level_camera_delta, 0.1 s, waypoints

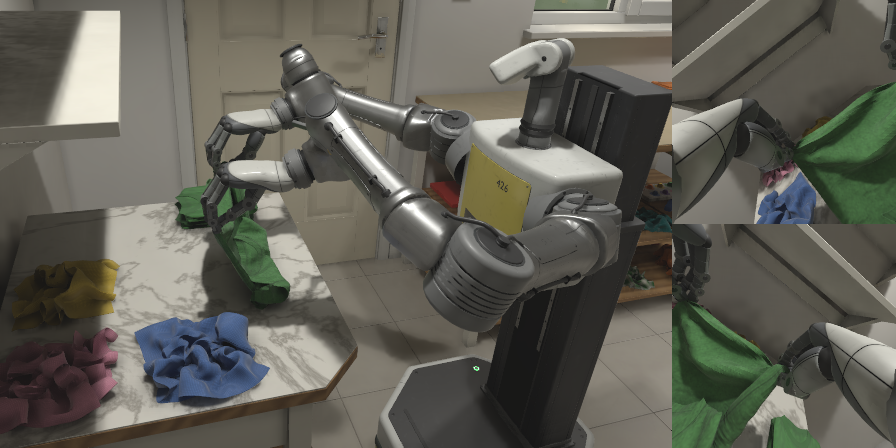R -199 477 1063, -44 88 -15, -83 -47 -29, 0, tips 18 48 131, 25 62 134, 6 60 134, -11 58 132. L -170 476 853, -48 88 -7, 86 48 14, 0, tips 18 -48 133, 25 -61 136, 6 -55 133, -11 -53 132. Base. Camera 1457, 2 49 87, 100 -5 0

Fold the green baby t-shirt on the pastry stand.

R515452493499501504500t500511496i498490497m500498499r500500500 L535452495500500500500t501486494i497515494m500501500r500500500 B500500500
